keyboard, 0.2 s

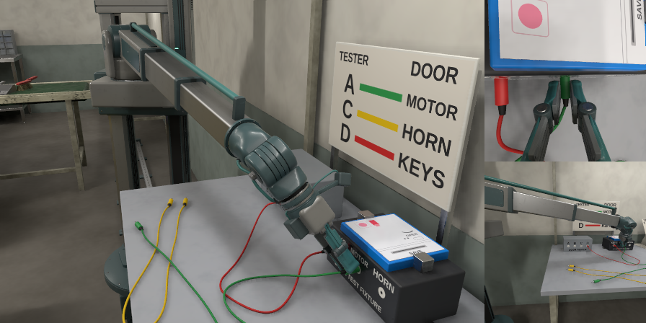R 186 422 619, 60 77 -21, 27 -44 -85, 11. Base. Camera 487, 0 35 94, 100 0 0

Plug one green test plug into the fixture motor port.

> z17 B 0 0 -0.1
